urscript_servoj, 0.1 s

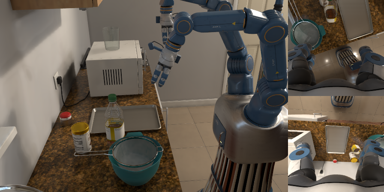R joints -40 28 -29 55 -7 104 -78, 467 -115 464, 0 0 -100, 0 100 0, 115, tips 0 -72 116, 15 70 117, -15 70 117. L joints -11 15 -3 81 -11 65 83, 531 186 392, 35 -18 -92, -27 -96 8, 104, tips 0 64 117, 15 -63 118, -15 -63 118. Torso joints 251. Camera 656 1132 770, -5 -89 -45, -100 7 -2
servoj([-0.6945, 0.4891, -0.4984, 0.9687, -0.1165, 1.8187, -1.3576]) # right
rq_move(0) # right
set_thumb([0.000, -0.072, 0.116]) # right
set_index([0.015, 0.070, 0.117]) # right
set_middle([-0.015, 0.070, 0.117]) # right
servoj([-0.1894, 0.2618, -0.0581, 1.4130, -0.1981, 1.1398, 1.4405]) # left
rq_move(24) # left
set_thumb([0.000, 0.064, 0.117]) # left
set_index([0.015, -0.063, 0.118]) # left
set_middle([-0.015, -0.063, 0.118]) # left
set_torso([0.251])

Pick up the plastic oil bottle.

servoj([-0.1347, 0.2318, -0.0346, 1.6181, -0.1384, 0.7430, 1.3164]) # left
rq_move(49) # left
set_thumb([0.000, 0.055, 0.118]) # left
set_index([0.015, -0.056, 0.119]) # left
set_middle([-0.015, -0.056, 0.119]) # left
